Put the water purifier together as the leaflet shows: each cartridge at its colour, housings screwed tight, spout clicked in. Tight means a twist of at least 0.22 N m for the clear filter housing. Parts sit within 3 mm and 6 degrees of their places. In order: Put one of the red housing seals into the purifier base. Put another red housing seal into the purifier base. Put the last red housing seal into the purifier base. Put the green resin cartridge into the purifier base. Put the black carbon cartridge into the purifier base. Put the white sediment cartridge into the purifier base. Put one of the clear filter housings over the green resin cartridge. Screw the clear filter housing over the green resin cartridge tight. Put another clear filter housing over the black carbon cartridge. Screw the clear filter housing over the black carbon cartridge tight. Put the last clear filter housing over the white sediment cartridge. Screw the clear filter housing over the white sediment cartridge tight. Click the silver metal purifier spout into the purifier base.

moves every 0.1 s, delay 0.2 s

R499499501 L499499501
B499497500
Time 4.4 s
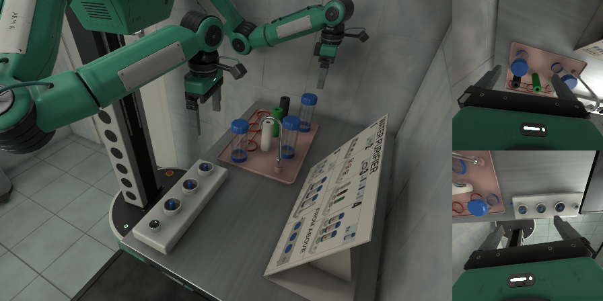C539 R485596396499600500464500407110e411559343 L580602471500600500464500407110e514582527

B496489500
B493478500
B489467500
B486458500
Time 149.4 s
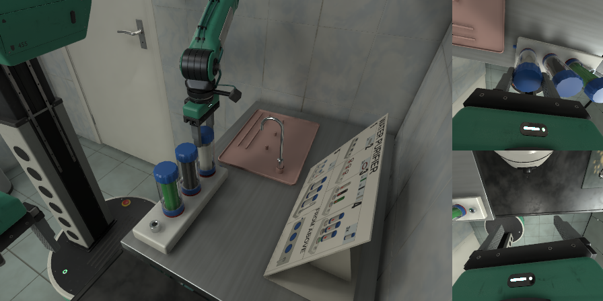C539 R427596292499600501464500407110e336535274 L481617405500600500438500422058e497525489

L500499501499555501500e501492496
L500499501499555501500
L500499501499556501500e501491496
L500499501499556502500
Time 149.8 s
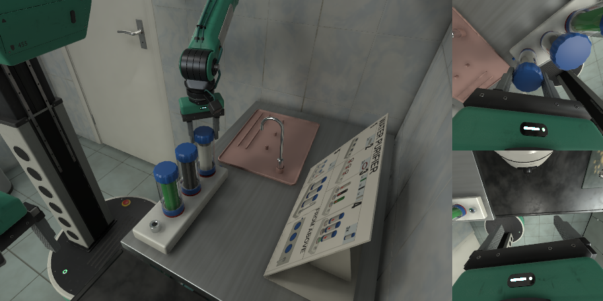C539 R427596292499600501464500407110e336535275 L481617405501600500400501493058e497521487

L500499501500555502500e501491496
L500499501500555501500
L500499501500555501500
L500499501500555501500e500493495
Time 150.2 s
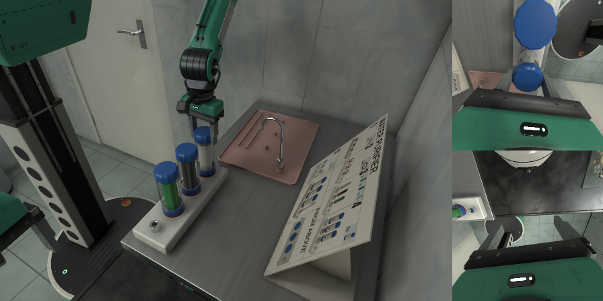C539 R427596292499600501464500407110e336536274 L481617405501600499428501570058e498517485

L500499501500555501500
L500499501500555501500
L500499501500555501500e500492493
L501499501500555500500
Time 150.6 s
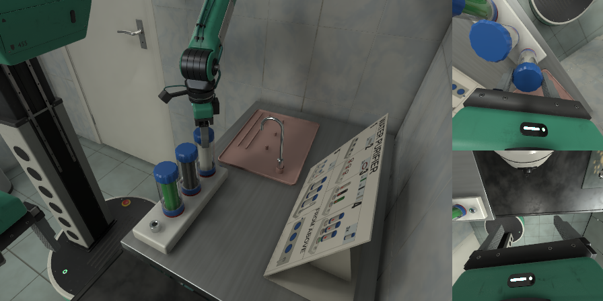C539 R427596292499600501464500407110e336535275 L481617405500600499503501600058e498514484

L501499501500555500500
L501499501500555500500
L501499501500556500500e500494494
L501499500500543500500
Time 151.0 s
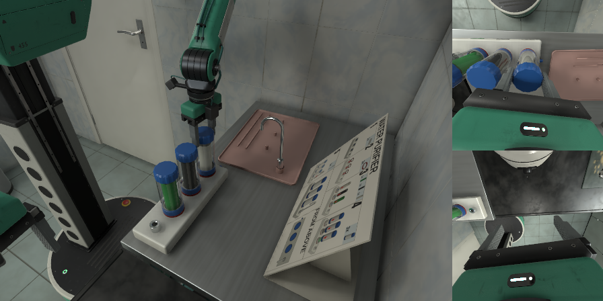C539 R427596292499600501464500407110e336535274 L481617405499600500576501565058e498511482

L501498500500520500500
L501498500500505500500
hold
hold
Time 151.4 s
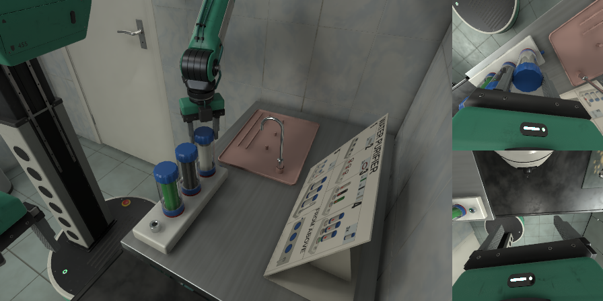C539 R427596292499600501464500407110e336535274 L481617405499600500595501531058e498510481

L500498500500500500514
L500498500500500500512
L500499501
hold
L499499502500487500500
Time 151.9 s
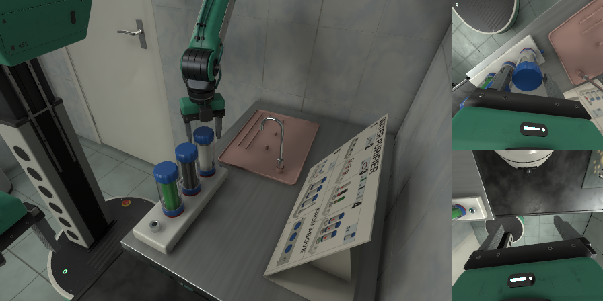C539 R427596292499600501464500407110e336535274 L481617404499600500595501530070e498510480

L499499502500466500500e500503501
L499500502500452500500
L499500501500447500500
L499499501500446500500e500506502
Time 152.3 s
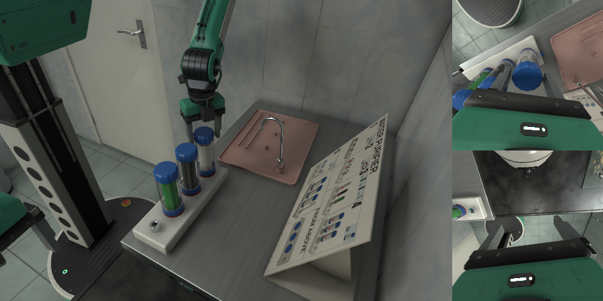C539 R427596292499600501464500407110e336535274 L481617405499600500580501560070e498511481

L500499501500446500500
L499499501501447500500
L499500502501447500500e500507503
L500499502500447499500
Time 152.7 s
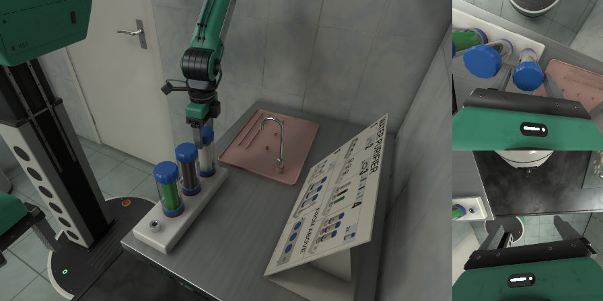C539 R427596292499600501464500407110e336535274 L481617405499600499512501599070e498514483

L499499501500446500500
L499500501501446500500e500507503
L500500502501447500500
L499499501500447500500
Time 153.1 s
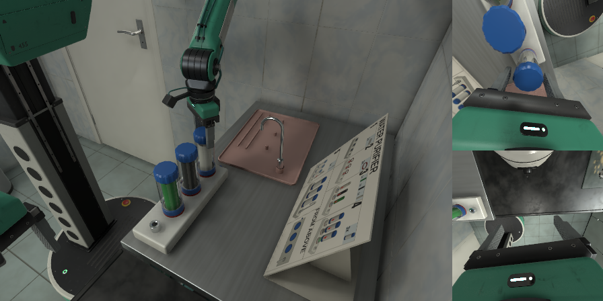C539 R427596292499600501464500407110e336535274 L481617405499600500436500577070e498517485

L499499502500446500500e499509503
L499499502500446500500
L500499501500447500500e499508502
L499500501501447500500
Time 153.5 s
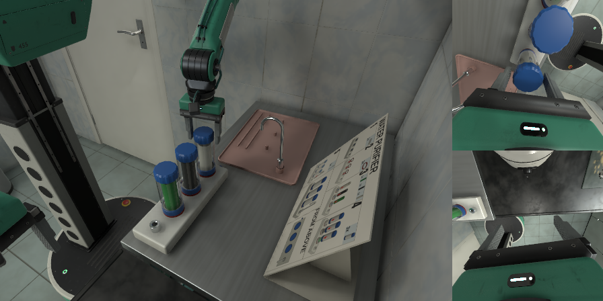C539 R427596292499600501464500407110e336535274 L481617405500600500400500507070e497520487

L499500501501446500500
L499499501500446500500e499508504
L499499502500447500500
L500499501500447500500
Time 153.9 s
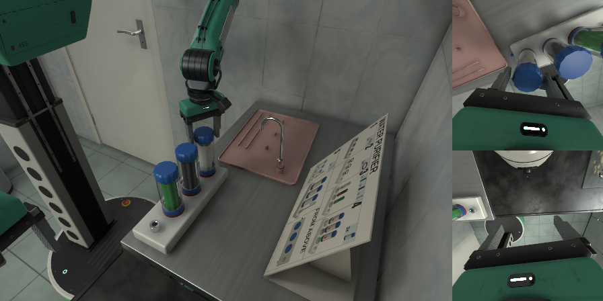C539 R427596292499600501464500407110e336535274 L481617405499600500426500433070e497524489

L499500501500447500500e498511503
L499500501500459500500
L499499502500480500500
hold
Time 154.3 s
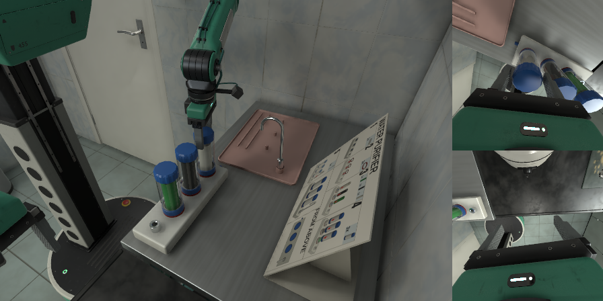C539 R427596292499600501464500407110e336535274 L481617405499600500495500400070e496528491

hold
L500499501500500500478
hold
hold
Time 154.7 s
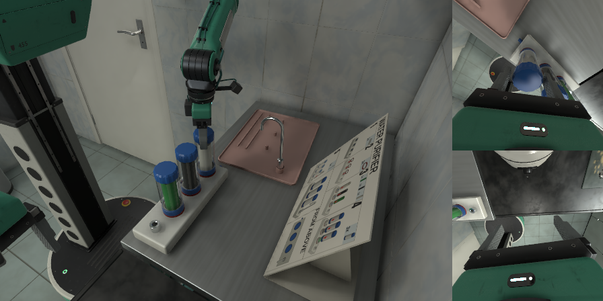C539 R427596292499600501464500407110e336535274 L481617405499600500505500400070e496528491

hold
L499500501500513499500
L499500501499535500500e501494494
L499500501499550500500
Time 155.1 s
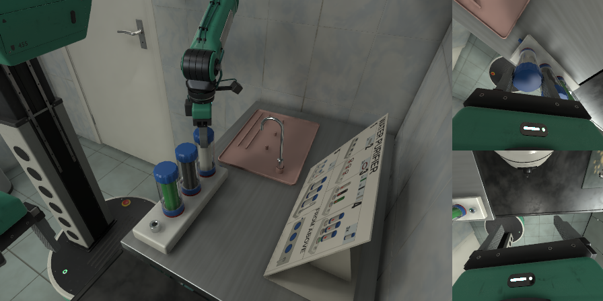C539 R427596292499600501464500407110e336535274 L481617405499600500503500400058e496528491

L499500501499554500500e502489494
L499500501499555500500
L499500501499556500500
L499500501499555501500e501492496
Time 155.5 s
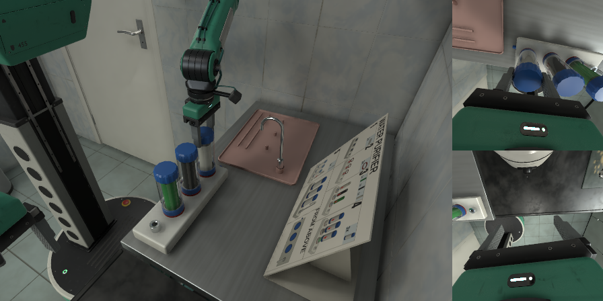C539 R427596292499600501464500407110e336535274 L481617405500600501435500424058e497523488

L500500501499555501500
L500500501499555501500e501491496
L500499501499555501500
L500499501499555502500
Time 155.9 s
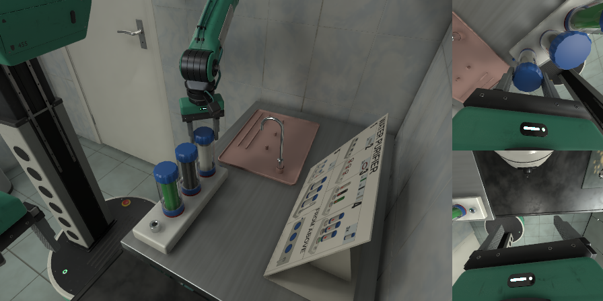C539 R427596292499600501464500407110e336535274 L481617405501600501400501497058e497520486

L500499501499555502500e500494495
L500499501499555502500
L500499501500555501500e500494495
L500499501500555501500
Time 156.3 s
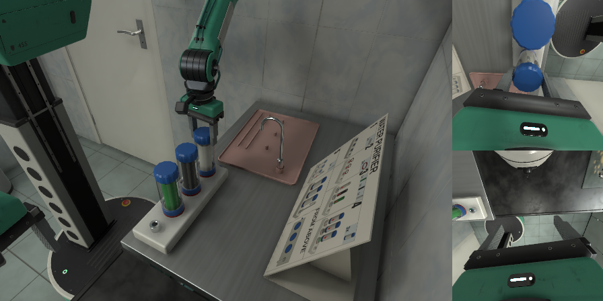C539 R427596292499600501464500407110e336535275 L481617405501600500431501572058e498516484

L501499501500555501500e500493493
L501499501500555501500
L501499501500555501500e500494495
L501499501500555501500
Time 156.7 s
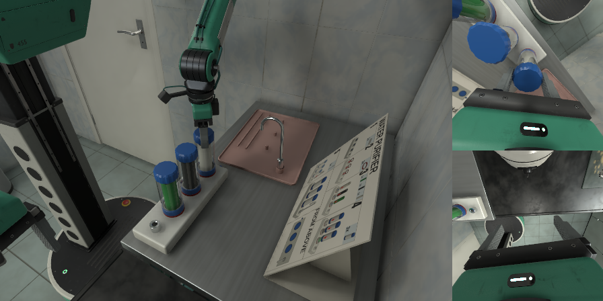C539 R427596292499600501464500407110e336535275 L481617405500600500506500600058e498513483

L501499501500555500500e500493495
L501499501500551500500
L501499500500544500500
L501499500500531500500
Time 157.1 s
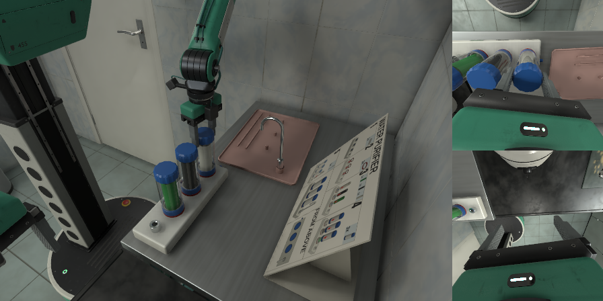C539 R427596292499600501464500407110e336535274 L481617405500600500583500556058e498511481

L501499500500514500500
hold
hold
L501499500500503500514
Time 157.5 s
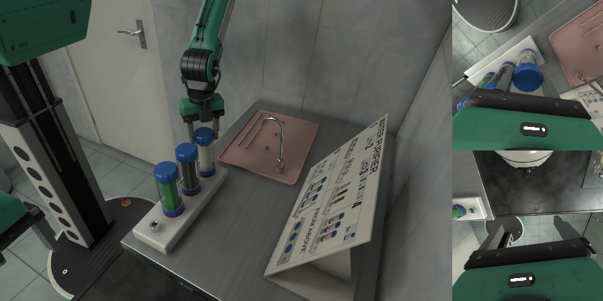C539 R427596292499600501464500407110e336535274 L481617405500600500594500534058e498510481

L501499500500503500512
hold
hold
hold
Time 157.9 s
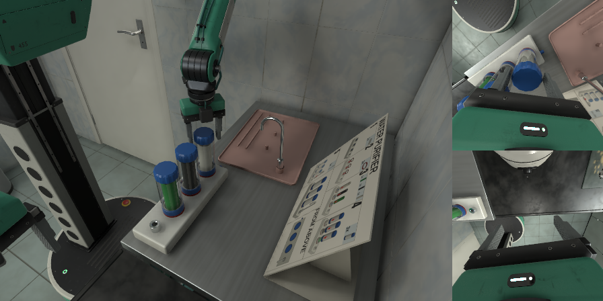C539 R427596292499600501464500407110e336535274 L482618405500600500595500532070e498510480

hold
hold
L499485501e500489502
L502470502500497500500e500479506
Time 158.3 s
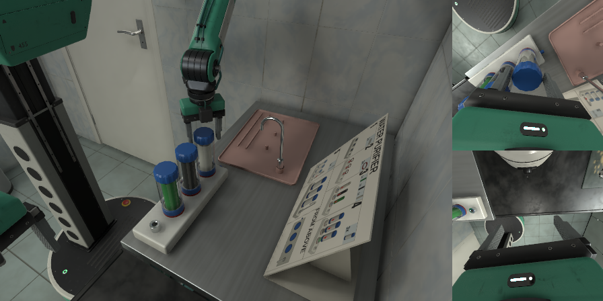C539 R427596292499600501464500407110e336535274 L481617405500600500595500531070e498510480

L511466504500484500500e500479512
L520471506500469501500e500487515
L525482506501460501500e500494513
L525491507501457501478e500498509
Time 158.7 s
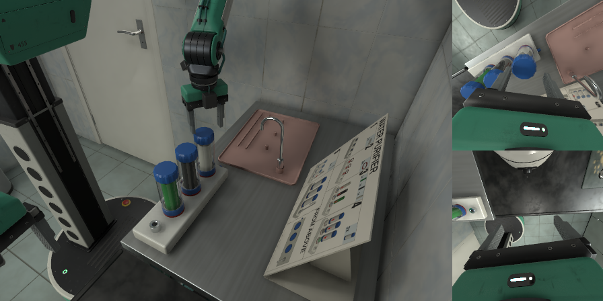C539 R427596292499600501464500407110e336535275 L486605406499600500585501553070e498502485

L523496506501456500500e500501507
L522496505501456500500e500501505
L520498505500457501500e500502504
L520498505500457500500e500501502
